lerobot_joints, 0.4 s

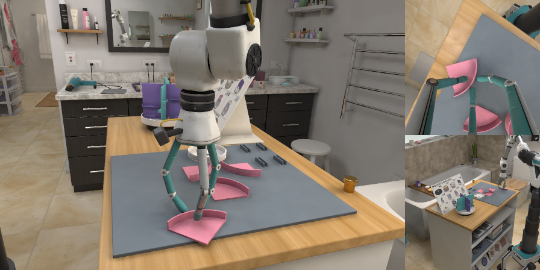R joints 41 126 -118 115 -79 17 128, -11 -554 900, 0 1 -100, 91 41 0, 27, tips 0 -20 199, 17 10 200, -17 10 200. Torso joints 499. Base. Camera -497 -626 1219, 94 11 -32, 13 -99 3
{"j1.pos": 40.7, "j2.pos": 126.0, "j3.pos": -118.1, "j4.pos": 114.5, "j5.pos": -79.0, "j6.pos": 17.0, "j7.pos": 127.5, "grip.pos": 15, "thumb_x.pos": 0.0, "thumb_y.pos": -19.9, "thumb_z.pos": 199.4, "index_x.pos": 17.4, "index_y.pos": 10.2, "index_z.pos": 199.6, "middle_x.pos": -17.1, "middle_y.pos": 9.9, "middle_z.pos": 199.6, "t1.pos": 498.6, "forward.pos": 0.0, "left.pos": 0.0, "turn_left.pos": 0.0}

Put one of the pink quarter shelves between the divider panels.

{"j1.pos": 40.6, "j2.pos": 125.1, "j3.pos": -118.4, "j4.pos": 114.1, "j5.pos": -79.6, "j6.pos": 16.2, "j7.pos": 128.4, "grip.pos": 16, "thumb_x.pos": 0.0, "thumb_y.pos": -20.7, "thumb_z.pos": 198.6, "index_x.pos": 17.3, "index_y.pos": 10.8, "index_z.pos": 199.5, "middle_x.pos": -17.8, "middle_y.pos": 10.4, "middle_z.pos": 199.7, "t1.pos": 498.7, "forward.pos": 0.0, "left.pos": 0.0, "turn_left.pos": 0.0}
